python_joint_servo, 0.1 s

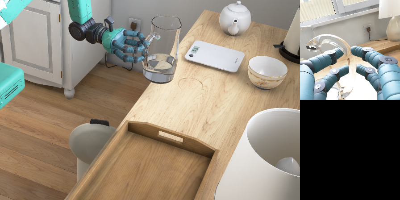R joints 22 53 119 79 -90 94, 398 -398 981, -18 -98 2, -96 17 -21, 10, tips 16 -17 147, 18 9 145, -18 16 147, -18 -8 145. Torso joints 774. Camera -852 -851 1773, 76 25 -60, 37 -92 9
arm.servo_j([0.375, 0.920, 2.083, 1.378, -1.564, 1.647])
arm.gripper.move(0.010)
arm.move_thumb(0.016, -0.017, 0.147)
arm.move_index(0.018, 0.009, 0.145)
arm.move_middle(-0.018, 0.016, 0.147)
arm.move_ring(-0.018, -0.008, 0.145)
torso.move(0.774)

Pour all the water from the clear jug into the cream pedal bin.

arm.servo_j([0.250, 0.936, 2.067, 1.566, -1.591, 1.661])
arm.gripper.move(0.000)
arm.move_thumb(0.020, 0.015, 0.128)
arm.move_index(0.013, -0.022, 0.126)
arm.move_middle(-0.023, -0.028, 0.117)
arm.move_ring(-0.024, 0.016, 0.132)
